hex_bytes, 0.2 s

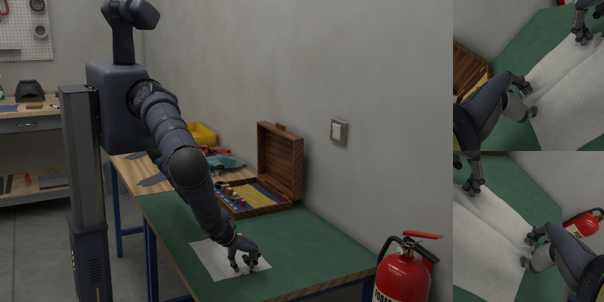R 62 769 1173, 6 100 3, 87 -6 48, 34, tips 15 25 124, 24 74 125, 6 74 125, -10 40 66, -21 39 60. L -10 769 1355, 6 100 1, -97 6 -23, 36, tips 15 -23 124, 24 -74 125, 6 -74 125, -9 -40 66, -22 -39 59. Camera 1607, 0 31 95, 100 -1 0

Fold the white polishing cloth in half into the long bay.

80F7A278D8428078019788007EF80680080080080080080080080080080080080081B85B7917CD7F87FE9B77FC81B7F9800800800800800800800800800800800800
